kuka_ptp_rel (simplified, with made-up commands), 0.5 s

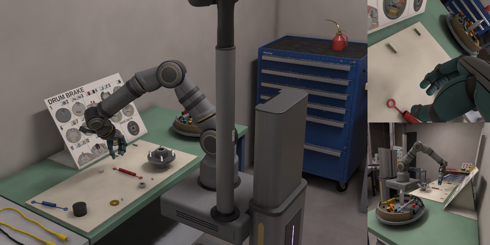R joints -6 32 24 97 -46 79 136, 466 76 934, 0 0 -100, 4 -100 0, 25, tips 13 20 105, 20 58 105, 5 58 105. Torso joints 547. Base. Camera -655 1144 1689, 55 -74 -38, -81 -59 -3

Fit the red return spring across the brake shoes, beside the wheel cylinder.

PTP_REL {A1 -0.28, A2 -0.17, A3 -0.04, A4 0.58, A5 0.13, A6 -0.23, A7 0.47}
